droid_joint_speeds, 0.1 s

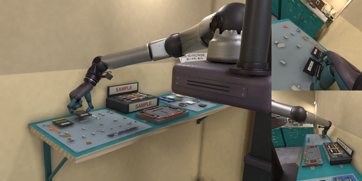R joints 27 101 79 59 -58 57 -71, 634 144 28, 0 0 -100, 1 100 0, 31, tips 16 14 109, 16 78 108, 6 44 66, -9 40 58, -21 40 53. Torso joints 827. Base. Camera -255 677 355, 70 -68 -21, -69 -72 3

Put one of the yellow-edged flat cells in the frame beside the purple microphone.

[0.01, 0.00, 0.00, 0.01, 0.00, 0.00, 0.00, 0.83, 0.000, 0.000, 0.000, 0.000, 0.000, 0.000, 0.000, 0.000, 0.000, 0.000, 0.000, 0.000, 0.000, 0.000, 0.000, 0.000, 0.000, 0.000, 0.00]
